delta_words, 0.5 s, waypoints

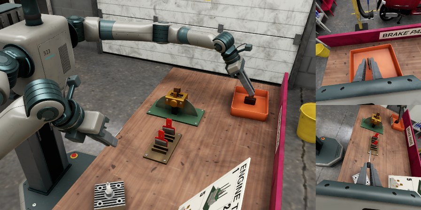R -132 511 570, 37 82 44, 90 -21 -38, 11. L 419 624 1030, 56 81 -21, -35 0 -94, 18. Base. Camera 695, 0 56 83, 100 0 0

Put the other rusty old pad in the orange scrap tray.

R right 0 close 11 L left 11 up 52 near 1 tipaway 0 B500500500
